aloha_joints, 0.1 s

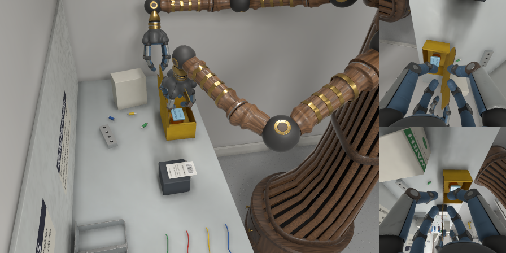R joints 26 73 -72 43 91 -89 -137, 868 -213 245, -11 42 -90, -85 43 31, 39, tips 0 -30 179, 30 0 179, 0 29 179, -30 0 179. L joints 39 64 -77 93 75 -83 -63, 755 87 275, 10 -38 -92, 37 87 -32, 40, tips 0 30 179, 29 0 179, 0 -30 179, -30 0 179. Torso joints 471. Base. Camera 695 1207 1100, 0 -76 -65, -100 -4 5
[0.688, 1.121, -1.342, 1.625, 1.305, -1.441, -1.096, 0.20, 0.000, 0.030, 0.179, 0.029, 0.000, 0.179, 0.000, -0.030, 0.179, -0.030, 0.000, 0.179, 0.460, 1.270, -1.260, 0.750, 1.595, -1.556, -2.383, 0.20, 0.000, -0.030, 0.179, 0.030, 0.000, 0.179, 0.000, 0.029, 0.179, -0.030, 0.000, 0.179, 0.471, 0.000, 0.000, 0.000]

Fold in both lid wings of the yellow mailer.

[0.684, 1.094, -1.340, 1.528, 1.313, -1.368, -1.353, 0.20, 0.000, 0.030, 0.179, 0.030, 0.000, 0.179, 0.000, -0.030, 0.179, -0.030, 0.000, 0.179, 0.462, 1.270, -1.261, 0.753, 1.593, -1.555, -2.379, 0.20, 0.000, -0.030, 0.179, 0.030, 0.000, 0.179, 0.000, 0.029, 0.179, -0.030, 0.000, 0.179, 0.471, 0.000, 0.000, 0.000]
